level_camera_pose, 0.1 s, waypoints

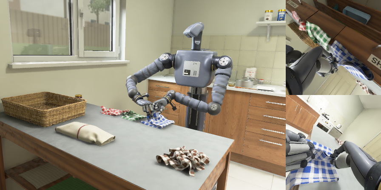R 69 419 1322, 29 87 -40, 51 -49 -70, 0, tips 11 38 125, 24 46 124, 7 53 127, -10 43 56, -22 42 51. L 120 417 1396, -11 21 -97, 88 -43 -19, 0, tips 13 -40 125, 23 -51 125, 7 -51 127, -10 -43 56, -22 -42 51. Base. Camera 463, 1 21 98, 100 -4 0
R517605581529587460551451430000t500500500i500500500m500500500r500500500l500500500 L530604599489521403588457481000t500500500i500500500m500500500r500500500l500500500 B500500500

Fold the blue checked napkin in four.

R517606581530587460551450430000t509542478i493483491m497479487l501499501 L529605600490520402587455482000t508459477i496519490m496523485l501501500
